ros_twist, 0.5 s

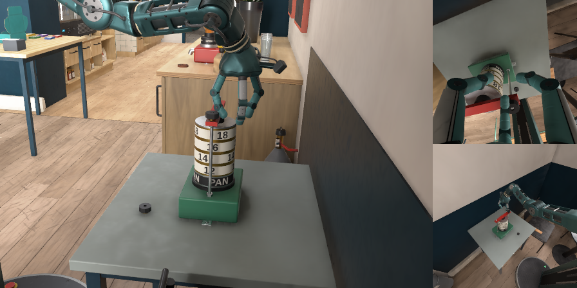R 644 -238 279, 0 0 -100, -89 -46 0, 48, tips 0 -32 152, 27 16 153, -29 17 152. Base. Camera 448 -1145 561, 15 92 -36, 99 -15 4

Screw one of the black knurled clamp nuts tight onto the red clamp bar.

twist: {linear: {x: -0.085, y: 0.013, z: -0.001}, angular: {x: 0.00, y: 0.00, z: 0.23}}
gripper: {position: 0.047}
thumb: {thumb_x: 0.000, thumb_y: 0.000, thumb_z: 0.000}
index: {index_x: 0.000, index_y: 0.000, index_z: 0.000}
middle: {middle_x: 0.002, middle_y: -0.002, middle_z: 0.001}
cmd_vel: {linear: {x: -0.001, y: 0.000}, angular: {z: -0.005}}
